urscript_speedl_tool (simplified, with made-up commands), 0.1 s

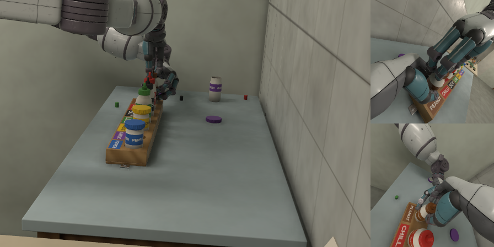R -88 403 1915, 0 100 -1, 22 1 98, 42, tips 21 27 153, 34 89 154, 9 89 154. L -87 473 1918, -47 47 -74, -84 0 54, 41, tips 20 -27 153, 33 -88 155, 9 -90 155. Base. Camera 554, 2 29 96, 100 -7 0

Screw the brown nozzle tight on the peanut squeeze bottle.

right: speedl(in_tool([0.001, -0.006, 0.006, 0.00, 0.02, -1.26]), a=5)
right: rq_move(165)
right: set_thumb([0.000, 0.000, 0.000])
right: set_index([0.000, 0.000, 0.000])
right: set_middle([0.000, 0.000, 0.000])
left: speedl(in_tool([0.000, 0.000, 0.000, 0.00, 0.00, 0.00]), a=5)
left: rq_move(198)
left: set_thumb([0.000, 0.000, 0.000])
left: set_index([0.000, 0.000, 0.000])
left: set_middle([0.000, 0.000, 0.000])
set_base([0.000, 0.000, 0.00])
